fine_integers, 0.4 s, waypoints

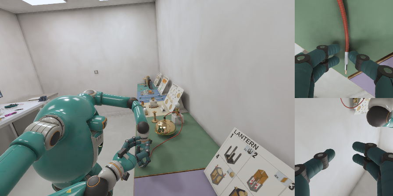R 421 -264 298, 57 82 -1, -82 57 1, 28, tips 0 -23 146, 12 22 147, -12 22 147. L 395 -89 22, -11 -12 -99, 71 -70 0, 13, tips 0 16 145, 12 -14 146, -12 -15 146. Base. Camera 453 -738 643, 1 95 -30, 99 -5 -10
42090,-26360,29820,-7427,14507,7556,2812,0,-2324,14556,1152,2198,14656,-1152,2198,14665,39487,-8931,2209,28251,11859,-2337,1294,0,1583,14522,1152,-1385,14615,-1151,-1456,14646,0,0,0

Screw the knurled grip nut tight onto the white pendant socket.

42070,-26348,29834,-7428,14506,7555,2824,0,-2335,14554,1152,2209,14650,-1151,2208,14659,39691,-8728,3709,28250,11861,-2333,2686,0,2350,14514,1151,-2196,14647,-1151,-2221,14646,1,-1,0
